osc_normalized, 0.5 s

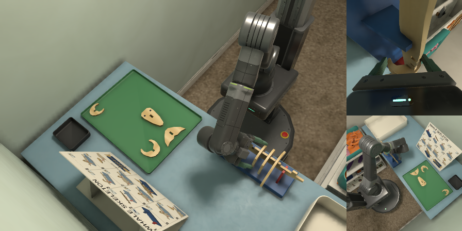R 427 221 89, -51 60 -62, -78 -1 63, 95. Base. Camera 951 363 1185, -36 -39 -85, -65 75 -7

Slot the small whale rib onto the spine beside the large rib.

[0.003, 0.000, 0.000, 0.002, 0.003, -0.001, -0.99, 0.000, 0.000, 0.000]
